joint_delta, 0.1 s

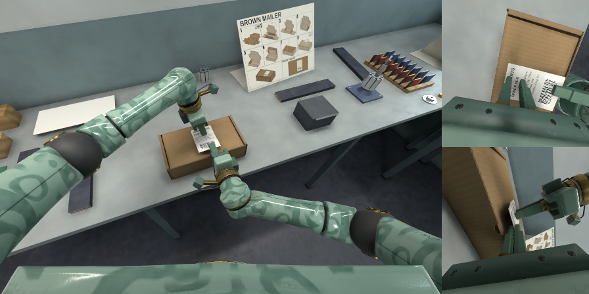R joints 33 18 -80 94 -33 -63 18, 481 27 91, 92 35 -19, 18 6 98, 0. L joints 61 12 -60 64 87 -100 4, 559 65 90, 6 -19 -98, -93 -36 1, 16. Torso joints 380. Base. Head 0 55. Camera 124 0 605, 57 0 -82, 0 -100 0

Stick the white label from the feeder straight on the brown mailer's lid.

R501500500499502501500499 L495496499488490513488501 B500500500
